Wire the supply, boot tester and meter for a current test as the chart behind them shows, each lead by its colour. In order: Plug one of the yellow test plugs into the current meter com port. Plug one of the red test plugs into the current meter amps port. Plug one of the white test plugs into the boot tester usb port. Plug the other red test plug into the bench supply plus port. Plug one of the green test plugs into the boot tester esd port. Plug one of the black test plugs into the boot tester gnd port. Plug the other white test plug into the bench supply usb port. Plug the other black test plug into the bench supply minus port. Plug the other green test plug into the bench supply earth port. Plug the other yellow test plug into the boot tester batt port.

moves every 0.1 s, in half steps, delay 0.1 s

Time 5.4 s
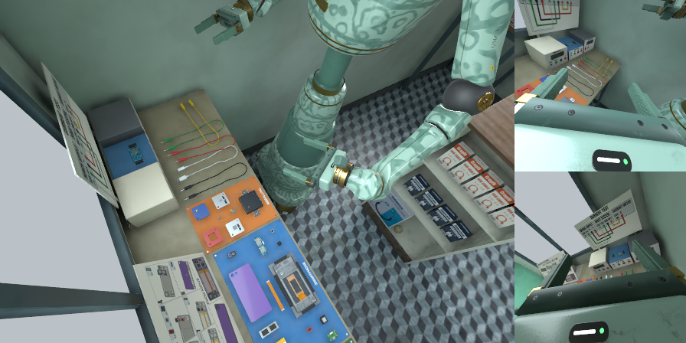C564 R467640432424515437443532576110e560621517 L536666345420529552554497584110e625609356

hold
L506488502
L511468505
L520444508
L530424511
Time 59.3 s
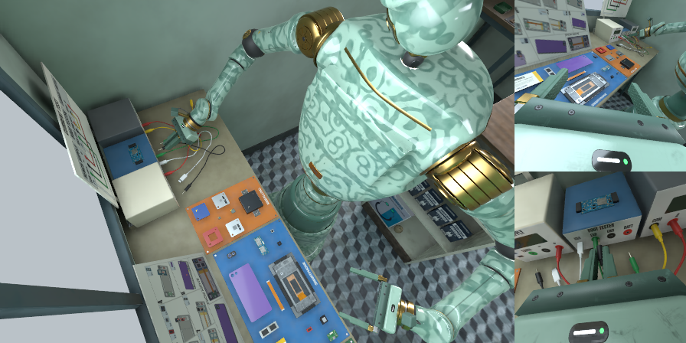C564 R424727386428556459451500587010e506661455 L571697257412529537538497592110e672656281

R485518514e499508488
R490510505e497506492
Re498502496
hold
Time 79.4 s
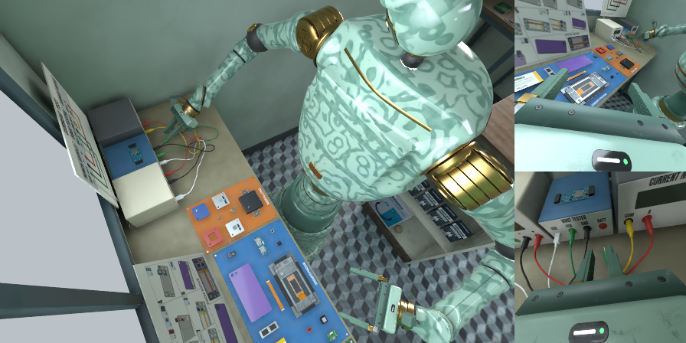C564 R422729400432556452442500582022e510659460 L571697257412529537538497592110e672657281

R498502502
hold
hold
hold
R495522494500492500500
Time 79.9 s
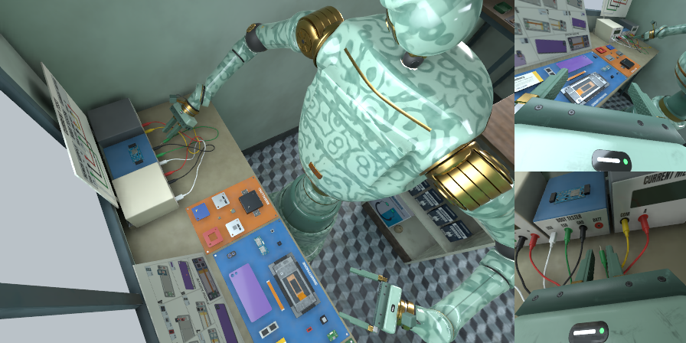C564 R422730401432556452443500582022e509659459 L571697257412529537538497592110e672656281

R491542491500484500500
R491542493500486500500
R496534498
R500520500
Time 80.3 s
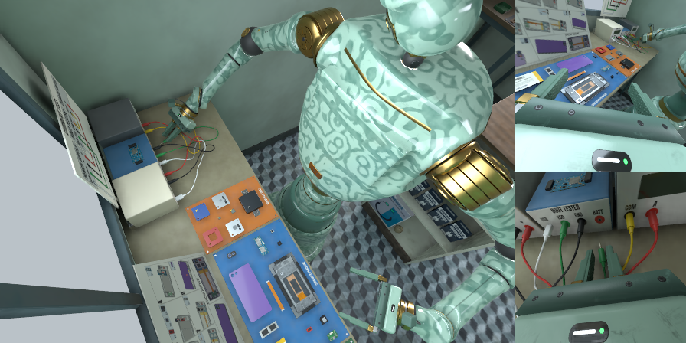C564 R420736400436556447437500577022e505660455 L571697257412529537538497592110e672656281

R502508500
hold
hold
hold
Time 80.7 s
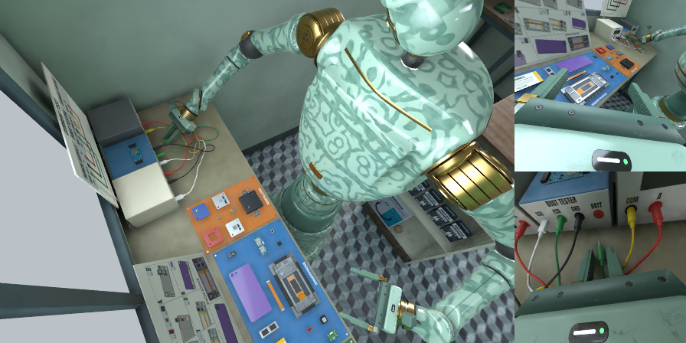C564 R420739400436555447436500577022e504661453 L572697257412529537538497592110e672656281

R500504500502500500478
hold
hold
hold
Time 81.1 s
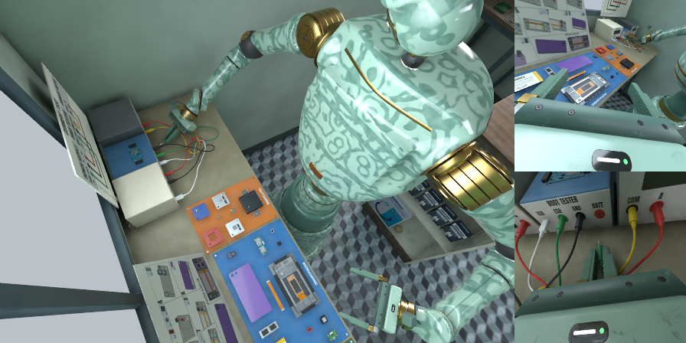C564 R420739400436555447436500577010e505661453 L572697257412529537538497592110e672657281

hold
hold
R504480500
R511454495
R519428472500504500500
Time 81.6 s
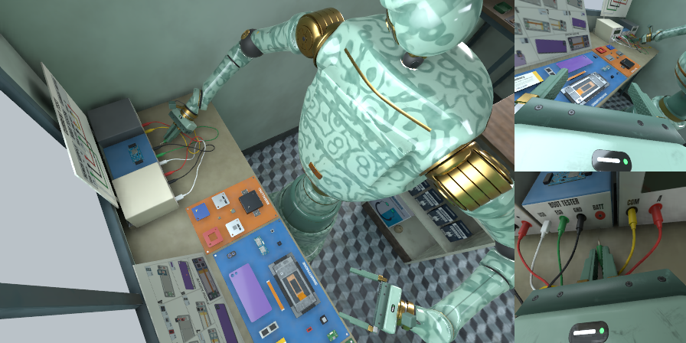C564 R421736400436556448436499577010e505661454 L571697257412529537538497592110e672657281

R528420447498506500500
R534426424498508500500e527510509
R537440411500510500500e527534489
R540462403500510500500
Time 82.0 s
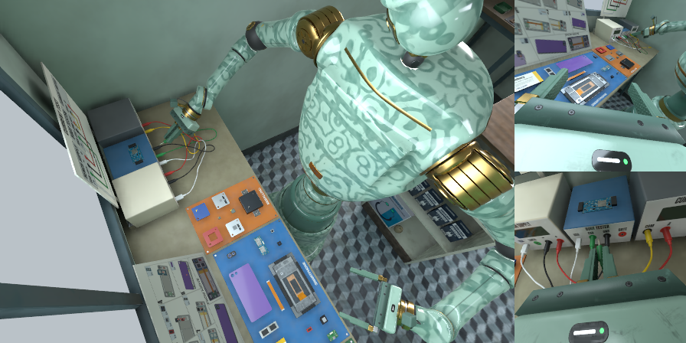C564 R427721388434556450440500580010e509658460 L572697257412529537538497592110e672656281

R543480399498510502500
R547500398498508502500
R549518400500508500500
R546534406500508500500e544574411
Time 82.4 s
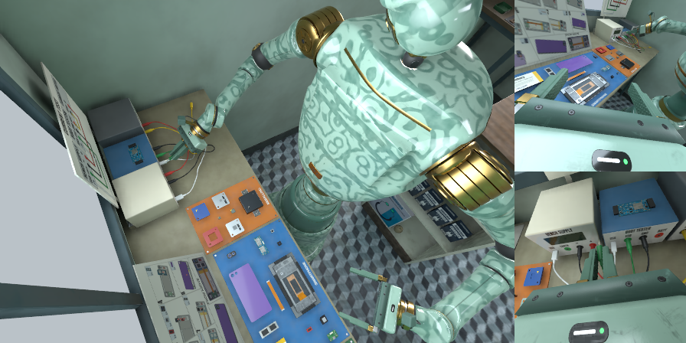C564 R436719367430555455445500584010e515671450 L571697257412529537538497592110e672656281

R543546417500506500500e549564412
R535546434500506500500
R525542449
R512532464500502500500
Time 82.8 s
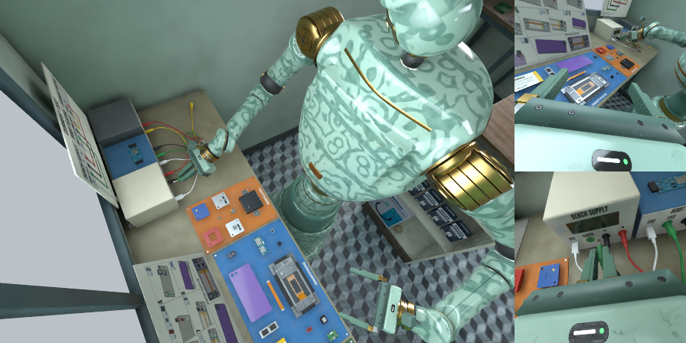C564 R444728351428556458450500586010e524684433 L572697257412529537538497592110e672656281

R504522477498502500500
R499510488
hold
R498500500
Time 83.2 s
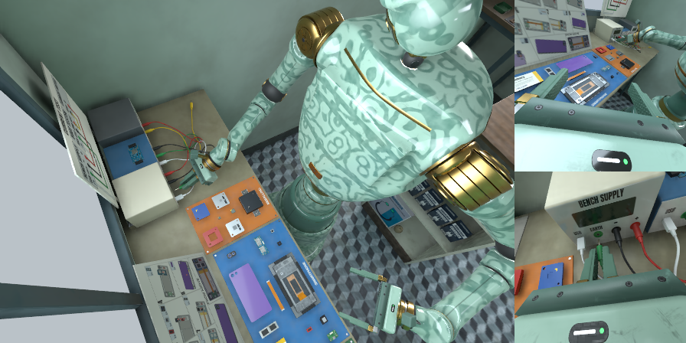C564 R445732346428555459451500587010e526686426 L571697257412529537538497592110e672656281

hold
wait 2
R494498499
R487498495
R485498494
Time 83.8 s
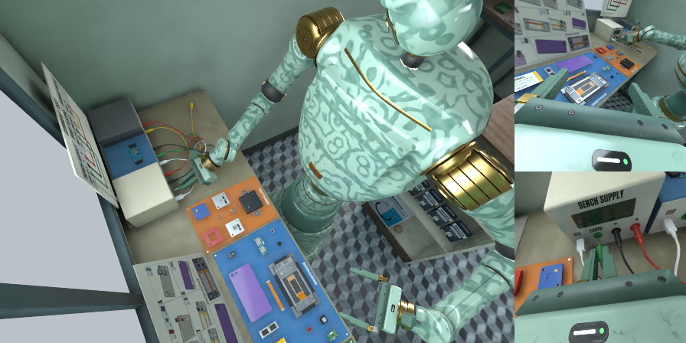C564 R444732346428555459451500587010e525686426 L572697257412529537538497592110e672656281

R485498492
R485498492
R483498490
R474498487500500502500
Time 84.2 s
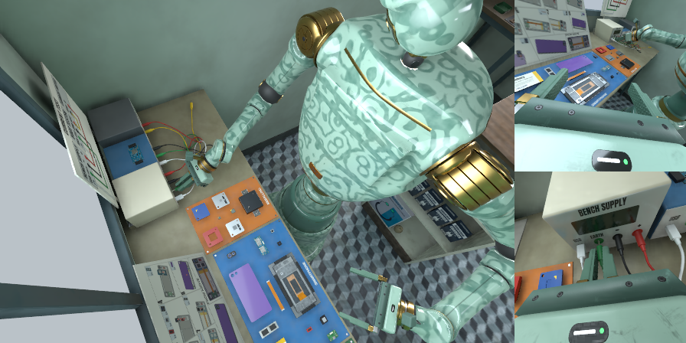C564 R441732345428556459450500587010e523686424 L572697257412529537538497592110e672656281

R468498483498500504500
R474498487
R479496490
hold
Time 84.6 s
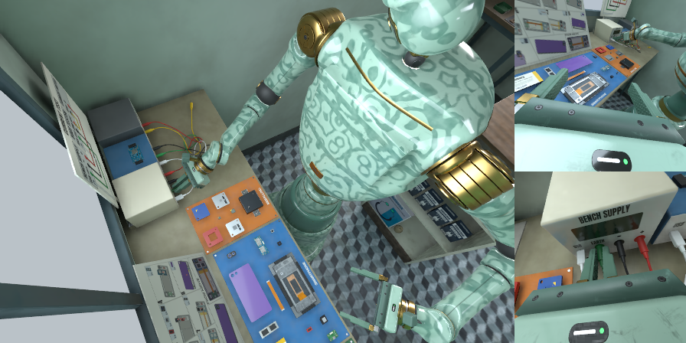C564 R438732343428555459450500587010e520686421 L572697257412529537538497592110e672656281

hold
R487498495
R496498500498502502500
R500498502
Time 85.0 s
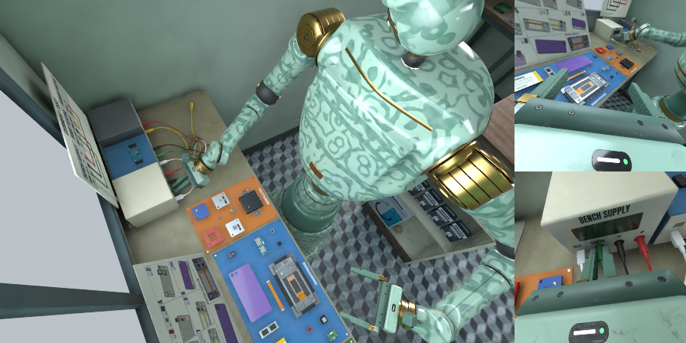C564 R438732343428555459450500587010e520685422 L572697257412529537538497592110e672656281

R504498504500500500500
R504498504
R504498504
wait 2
R504498504500502500512
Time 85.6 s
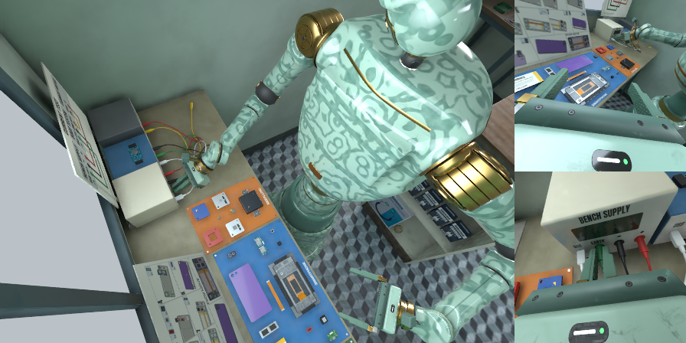C564 R438732343428555459450500587010e520685422 L571697257412529537538497592110e672656281

hold
R504498504500500500500
R502500502
R507490505500504500500
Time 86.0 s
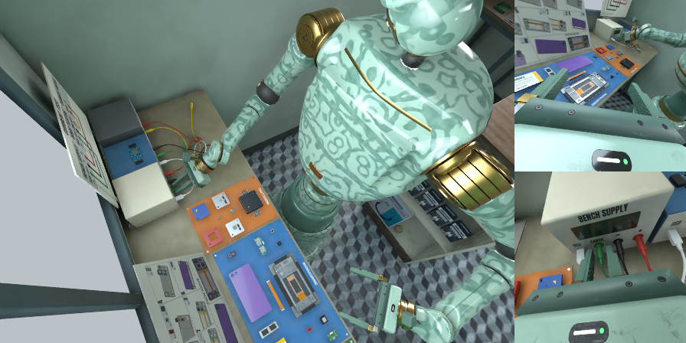C564 R439732344428556459450500587022e521686422 L572697257412529537538497592110e672656281

R516470514500510500500
R526456533500520500500e551514504
R530452557500536500500
R523466582500550500503
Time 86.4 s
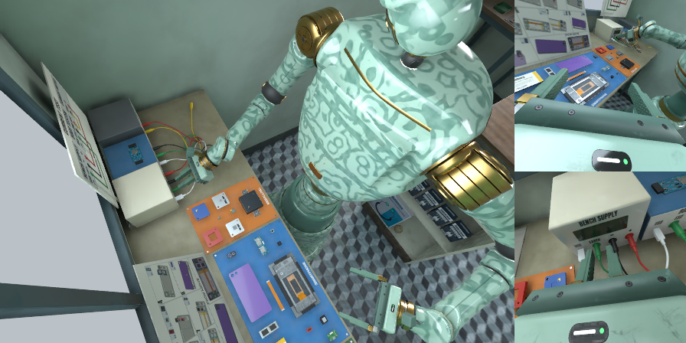C564 R443725348424556466459500591022e526687424 L571697257412529537538497592110e672656281

R507488604500560500500
R495510617500566500500
R487520622500568500500
R483520623500566500500
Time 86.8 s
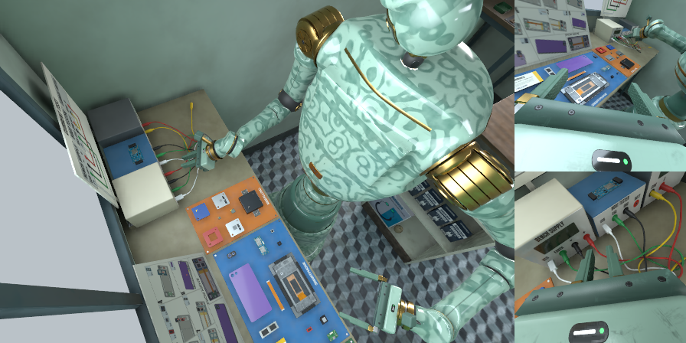C564 R444723370417556500500500600022e541690419 L571697257412529537538497592110e672656281

R483516623502566500500
R484510625502564500500
R487504622502564500500
R489500622500564500500
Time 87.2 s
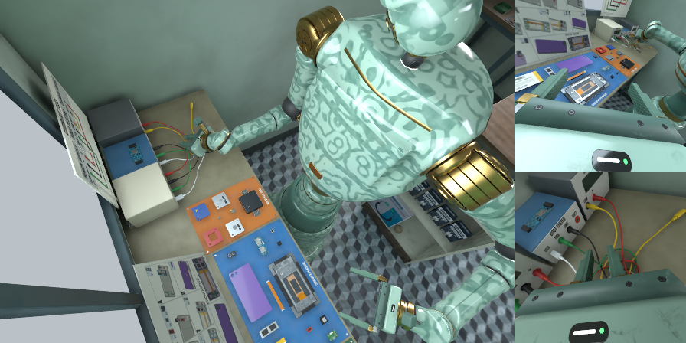C564 R440726395426556537544500590025e544691410 L571697257412529537538497592110e672656281

R493498619500562500500
R497496619500562500500
R499496619500564500500
R503498614500564500500
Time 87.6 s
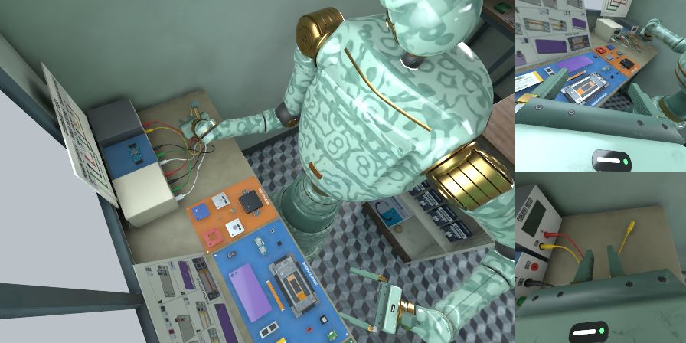C564 R439725420449556565579500562025e538691402 L572697257412529537538497592110e672656281

R506504606500560498500
R508510590502554498500
R508516570502546500500
R507518546500532500500
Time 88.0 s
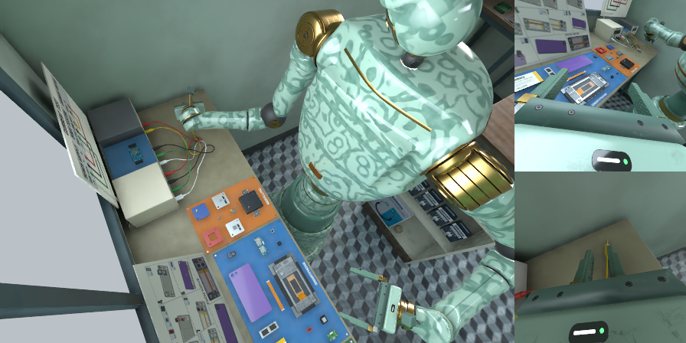C564 R440727441479555581597500525025e525688398 L571697257412529537538497592110e672656281

R503516528498518500500
R502512516500510500500
R501506508
hold
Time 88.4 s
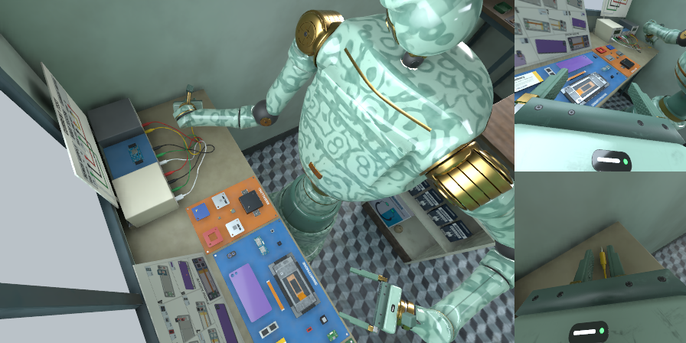C564 R441730447490555583599500512025e518686398 L572697257412529537538497592110e672656281

R500500500
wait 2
R498524502
R496546504500502500500
R496546504
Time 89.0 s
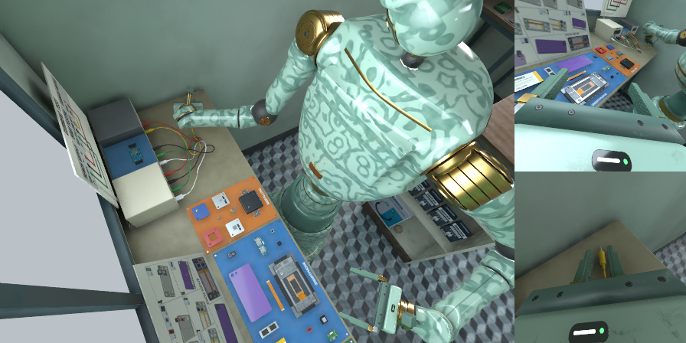C564 R441733447490555583599500512025e517685399 L572697257412529537538497592110e672656281

R498532500
R500518500
R502508500
hold
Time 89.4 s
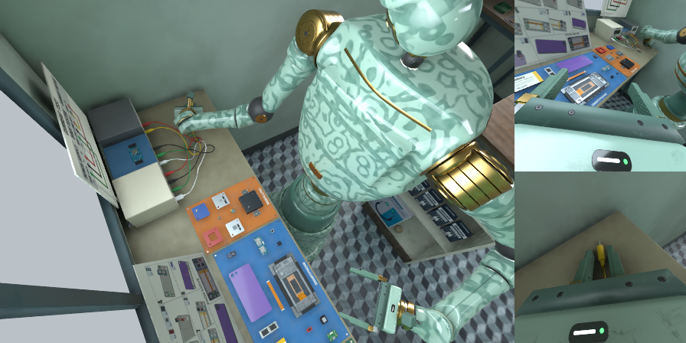C564 R440739447491555583599500511025e514684401 L572697257412529537538497592110e672656281

hold
R502506500498500498475
hold
hold
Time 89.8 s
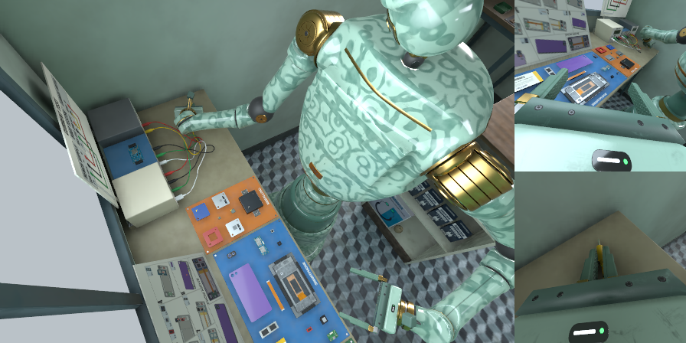C564 R441739447491555583599500511010e514684401 L572697257412529537538497592110e672656281

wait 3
R498500496498486500500
R493492491498470500500
R486478479498454500500
R480466468500442500500
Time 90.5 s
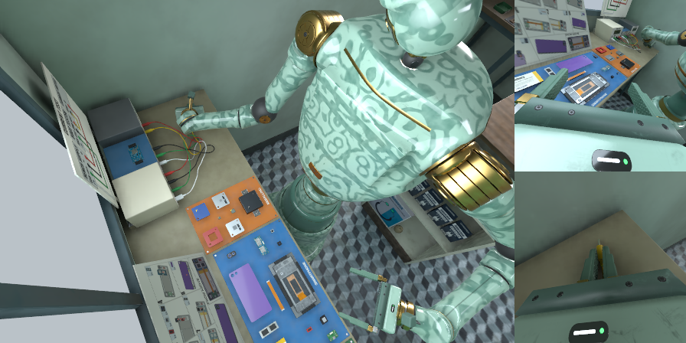C564 R440738446483556581598500521010e519686402 L571697257412529537538497592110e672657281

R475460456500436502500
R468458451500434502500
R464458448500432502500
R462460446500432500500
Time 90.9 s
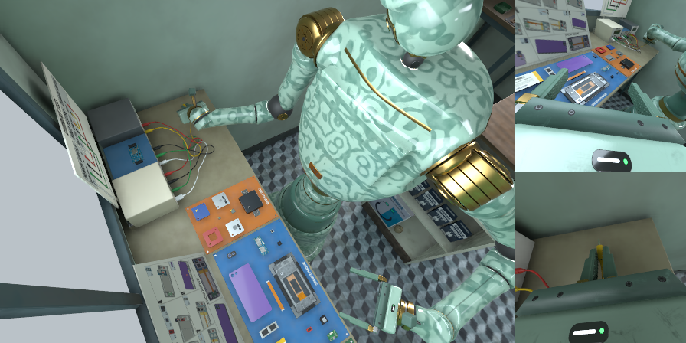C564 R435731438450556566580500560010e533690411 L572697257412529537538497592110e672656281

R462464444500432500500
R459468440500432502500
R461478436500430502500
R463488434500430500500
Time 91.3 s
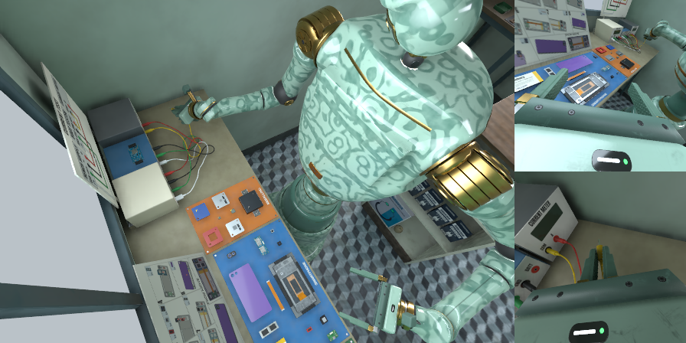C564 R427723426425555535542500591010e537688428 L572697257412529537538497592110e672656281

R466500431500432500500
R470512429500432500500
R474524430500434500500
R479532438500440498500
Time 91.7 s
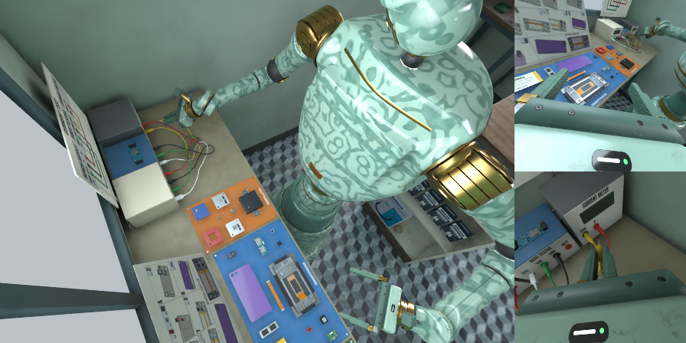C564 R420723411416555496495499600010e528678446 L572697257412529537538497592110e672656281

R484534449500448498500
R490530463500458500500
R493520477498472500500
R495510489500482500500
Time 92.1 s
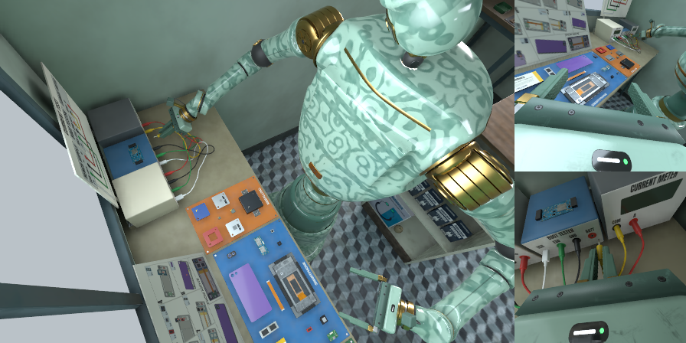C564 R417730399424555466459499591010e514668453 L571697257412529537538497592110e672656281

R496504496
R496502498
hold
hold
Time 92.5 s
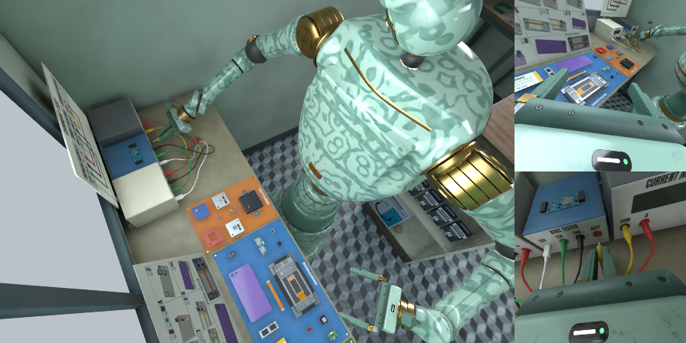C564 R416732398427555460451499587010e509666453 L571697257412529537538497592110e672656281

hold
R494498497
R487496493
R485496492
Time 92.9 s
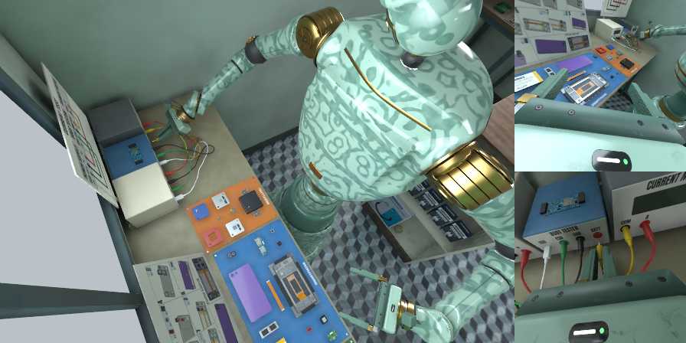C564 R415731397427555460452500587010e509666452 L572697257412529537538497592110e672656281

R485498492500498500500
R485498492
R483498490
R474498485498502502500
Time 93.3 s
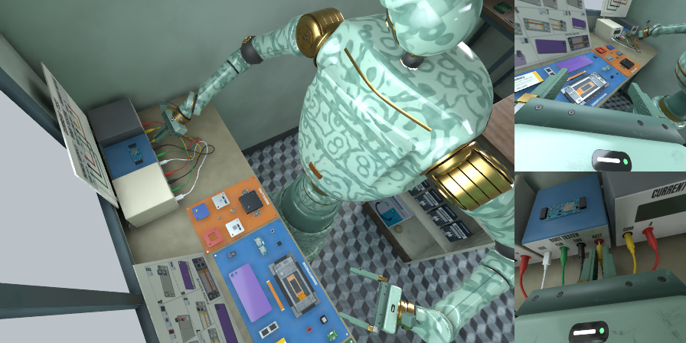C564 R412731396427555459451500587010e505665450 L572697257412529537538497592110e672656281

R468498481
R472496485498500504500
R479496488
hold
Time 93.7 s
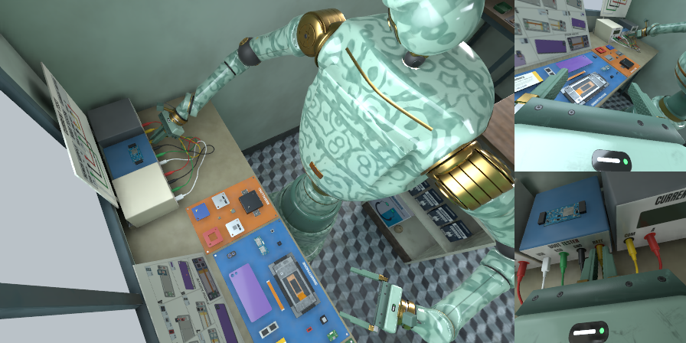C564 R410731394427555460451499587010e503664448 L572697257412529537538497592110e672656281

hold
R489496493
R498496498498500502500
R502498500498500500500
R506498501
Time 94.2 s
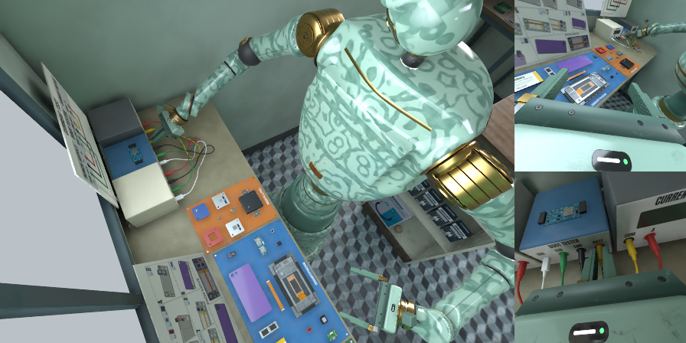C564 R410731394427555460451499587010e503664448 L571697257412529537538497592110e672657281

R506498499500500500500
R506498499
hold
hold
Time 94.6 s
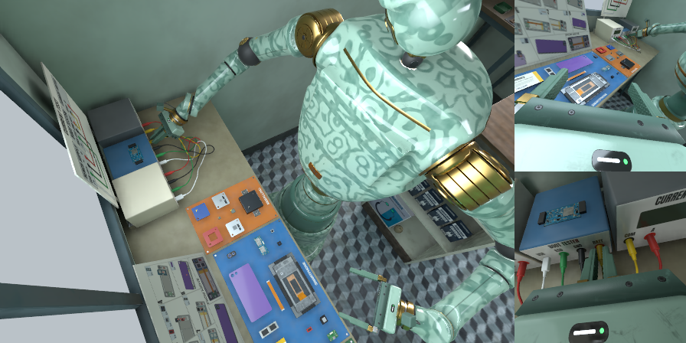C564 R410731394427555460451499587010e503665448 L571697257412529537538497592110e672656281

R506498501500500500512
hold
hold
hold
R506490503
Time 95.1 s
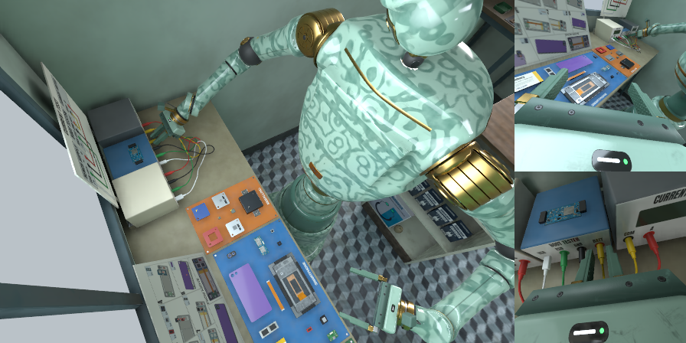C564 R411731395427555460451499587022e504665449 L572697257412529537538497592110e672656281

R519470510
R534448520e530476551
R550432531e539464566
R556424534500500498518e540448572
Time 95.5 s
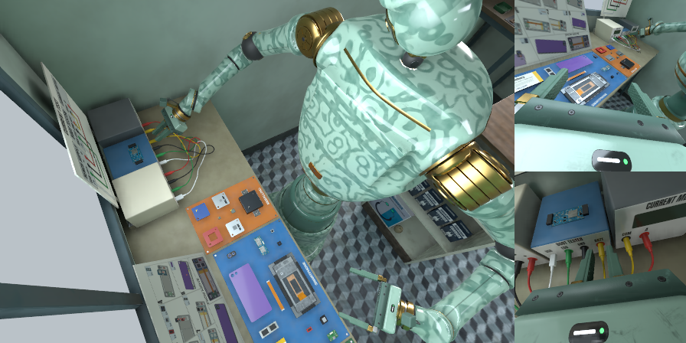C564 R414725397427555460451499587022e507662455 L571697257412529537538497592110e672656281

R556420532502500496500e532434571
R549424527
R541434522
R528446517500498498500
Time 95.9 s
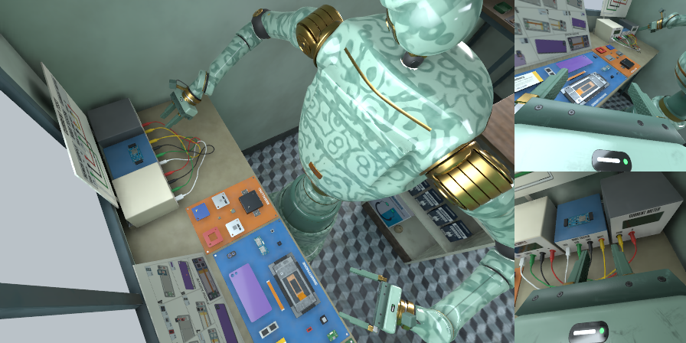C564 R426710403428557460451499587040e514650469 L571697257412529537538497592110e672657281

R520460514
R511476509500500500500
R504490504
hold
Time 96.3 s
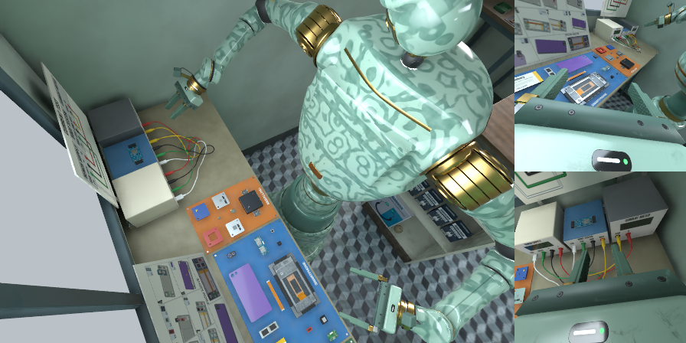C564 R431701405429558460450500587040e516641474 L571697257412529537538497592110e672657281

hold
hold
hold
hold
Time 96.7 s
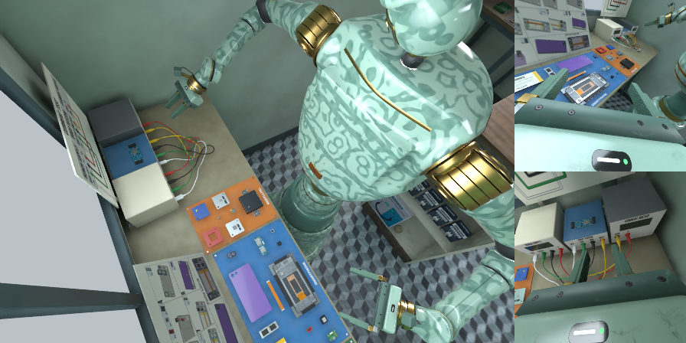C564 R430701405429558460451500587040e517641474 L571697257412529537538497592110e672657281

hold
hold
hold
hold
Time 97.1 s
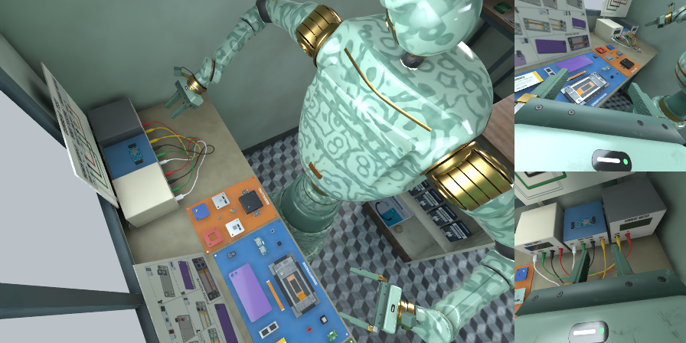C564 R430701405429558460451500587040e517641474 L571697257412529537538497592110e672656281

done
